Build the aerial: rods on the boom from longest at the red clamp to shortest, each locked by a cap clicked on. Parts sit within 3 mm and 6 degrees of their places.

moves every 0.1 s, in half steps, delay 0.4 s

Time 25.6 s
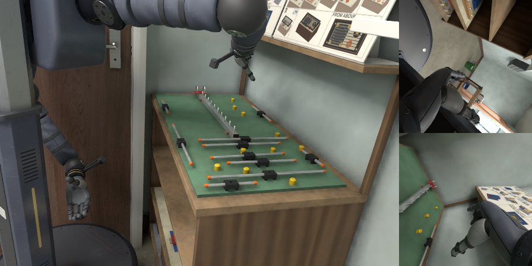C523 R549558522541582540491460591072t515488623i515606624m506544574r490540566l479539560e520502407 L418651459507452413453421540096t515512623i521394624m504394625r487393622l472396602e357590516

R502524432484556543500e488460499
R499520440486552537500e490462500
R494514446488546531500e490464503
R491510454490540527500e492470504
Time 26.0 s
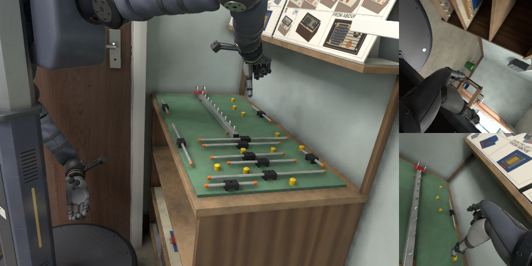C523 R552566506516597517544477587072t515488623i515606624m506544574r490540566l479539560e517491405 L418651459507452413453421540096t515512623i521394624m504394625r487393622l472396602e357590516

R491508461491536523500e493474503
R493506468490530517500e496482505
R495504476492522514500e498486506
R494502484496514509500
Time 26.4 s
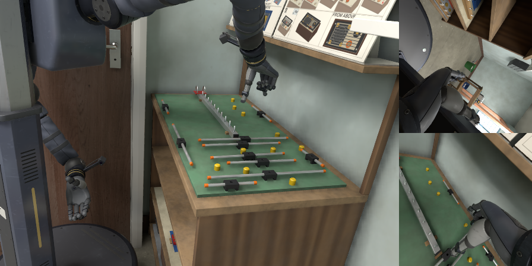C523 R550570492492599505578503562072t515488623i515606624m506544574r490540566l479539560e514483406 L418651459507452413453421540096t515512623i521394624m504394625r487393622l472396602e357590516

R497502490496508505500
R498500496
hold
hold
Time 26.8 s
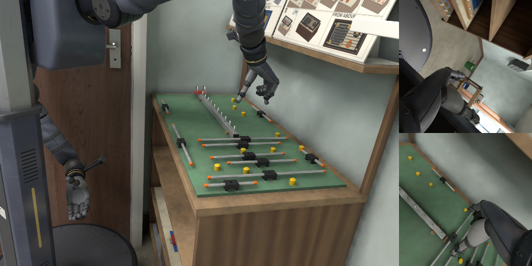C523 R548571486481598503587515547072t515488623i515606624m506544574r490540566l479539560e514480407 L418651459507452413453421540096t515512623i521394624m504394625r487393622l472396602e357590516

R500502493501494498500t500503501i500497501
R501504481501488498500t500511502i500489502
R503506468500478497500t500511501i500489501
R504510456500470497500t500512500i500487500
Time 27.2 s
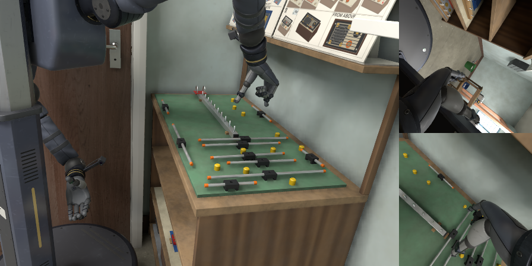C523 R548571486481598502587516546072t515488623i515605624m506544574r490540566l479539560e514479407 L418651459507452413453421540096t515512623i521394624m504394625r487393622l472396602e357590516

R505512449501466496500t500510500i500489500
R506512447502464494500t500511500i500488500
R506510447500466493500t500513500i500488500
R507510449500466493500t500511500i500488500
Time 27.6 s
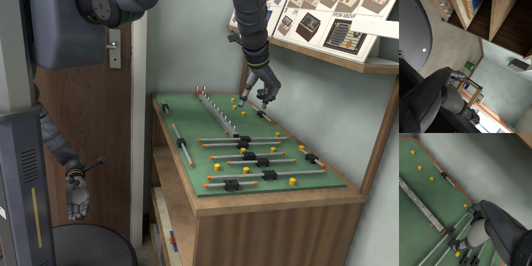C523 R549573478482598499578515561050t515502624i515590625m506544574r490540566l479539560e511474407 L418651459507452413453421540096t515512623i521394624m504394625r487393622l472396602e357590516

R505512449501464496500t500510500i500495500
R503514448502464497500t500507500i500495500
R503514448502462497500t500505499i500492499l500500499
R505512449502462494500t500499500i500498500l500499500
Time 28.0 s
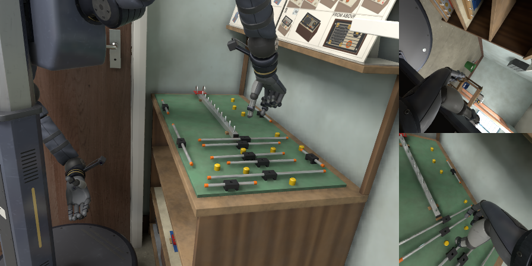C523 R550575468487599496563511577031t515514625i515577625m506544574r490540566l479539560e506473402 L418651459507452413453421540096t515512623i521394624m504394625r487393622l472396602e357590516

R506512447502462494500t500506499i500494499
R505512445502462497500t500501500i500502500
R505512445502462497500
R504512446504464495500
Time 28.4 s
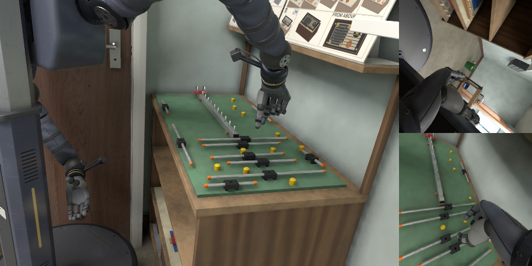C523 R551579455492600495538507592022t515520624i516570625m506544574r490540566l479539560e499486390 L418651459507452412453421539096t515512623i521394624m504394625r487393622l472396602e357590516

R504512446504464495500
R505512445502462497500t500499500i499501500
R507514446504462498500
R506516447504464498500
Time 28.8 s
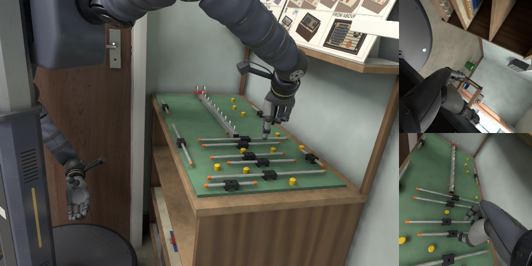C523 R553581443496600497511504599020t515522624i516571625m506544574r490540566l479539560e496493386 L418651459507452412453421539096t515512623i521394624m504394625r487393622l472396602e357590516

R506524455504468498500
R505534462504474498500
R504536478501484498500
R501530491
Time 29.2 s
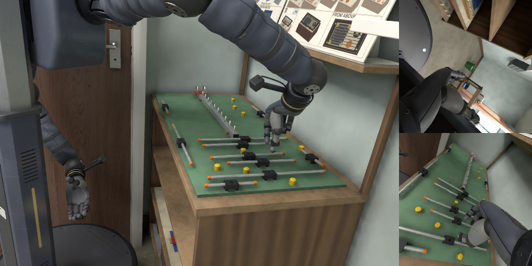C523 R554584433499600499487501599021t515522624i515572625m506544574r490540566l479539560e496499385 L418651459507452412453421539096t515512623i521394624m504394625r487393622l472396602e357590516

R498518499
hold
hold
R501516498500502500500t500502500i500499500
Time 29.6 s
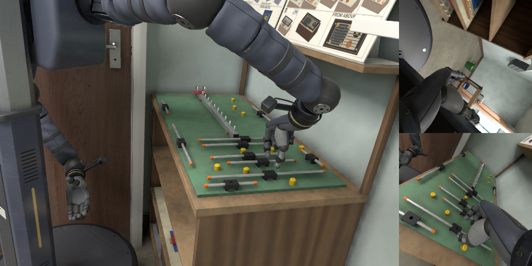C523 R555591427500600500474500597021t515522624i515572625m506544574r490540566l479539560e500503387 L418651459507452412453421539096t515512623i521394624m504394625r487393622l472396602e357590516

R501532496t500505500i500496500
R501532498
R500522500t500504500i500496500
R498510499t500503500i500496500
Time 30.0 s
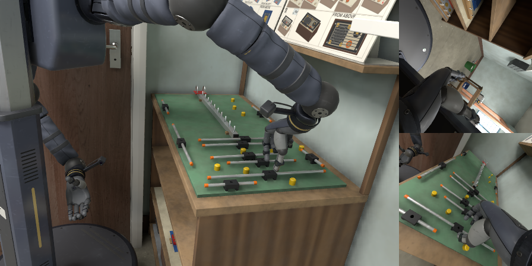C523 R554593427500600500475500597021t515522624i515572625m506544574r490540566l479539560e501503388 L418651459507452413453421540096t515512623i521394624m504394625r487393622l472396602e357590516

R497502500t500503500i500496500
R499500502t500503500i500496500
R500498500t500504500i500496500
R500484500i500496500
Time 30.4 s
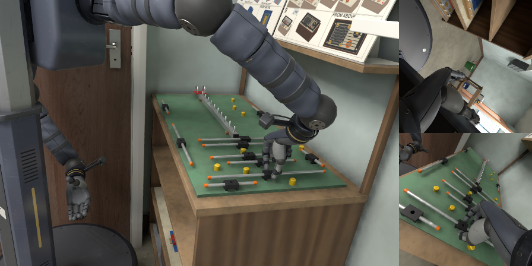C523 R554599427500600500475500597013t515527624i515567625m506544574r490540566l479539560e503505389 L418651459507452413453421540096t515512623i521394624m504394625r487393622l472396602e357590516

R499464502t500502499i500497499
R496438512t500508497i501492497m500500498r500500498l500501498
R491422526t501514495i502486495m500500497r500500497l501500497
R486434554t501515495i502486495m500500497r500500497l501501497
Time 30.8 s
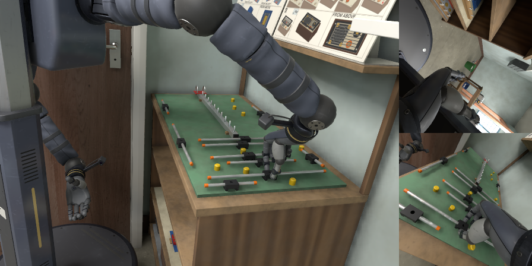C523 R554596427500600500475500597009t515530625i515564626m506544574r490540566l479539560e502505389 L418651459507452413453421540096t515512623i521394624m504394625r487393622l472396602e357590516

R479458581m500500497r500500497l501501497
R476482598t501514496m500500497r500500497
R473496602m500500497r500500497l500500498
R473500602m500500497r500500497l500500498
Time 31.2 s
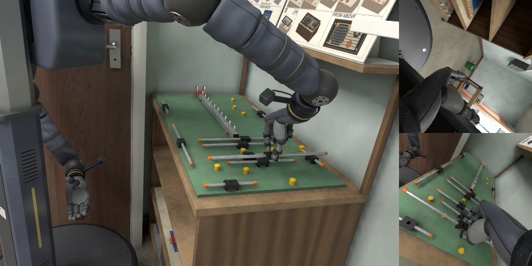C523 R552582435500600500475500597007t515531623i515563625m506544571r490540563l479539557e497500386 L418651458507452413453421540096t515512623i521394624m504394625r487393622l472396602e357590516

R473498602
R472500601m500500497r500501497l500501498
R472500601
R473500602m500500497l500501498
